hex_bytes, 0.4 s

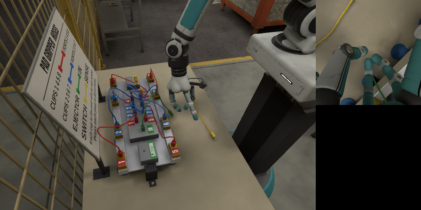R 109 594 550, 14 95 -29, -99 12 -7, 13, tips 0 -15 147, 113 -37 129, 9 11 147, -8 12 146, -113 -36 129. Base. Camera 668, 1 73 69, 100 -1 0

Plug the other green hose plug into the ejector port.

76A8498726CF78B776C7280076E8058008008008508807FE7B1871800800800800800800800
